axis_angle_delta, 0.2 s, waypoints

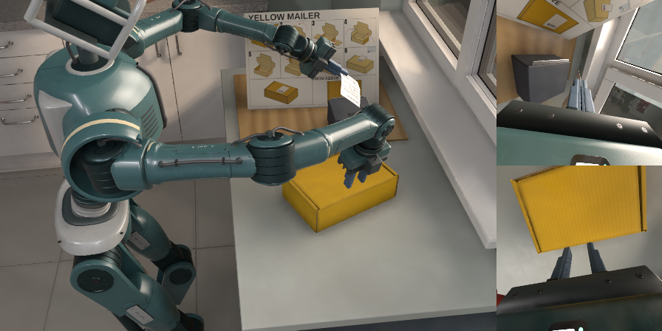R 591 -132 131, -8 22 -97, 95 30 -1, 30. L 691 274 177, 80 -10 -60, 59 -7 80, 0. Base. Camera 180 -1105 1056, 12 76 -64, 98 -19 -5

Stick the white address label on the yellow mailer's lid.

left position: -2.1 -3.9 0.2; rotation: 0.10 -0.30 0.95 3.2
base: 0.0 0.0 0.0
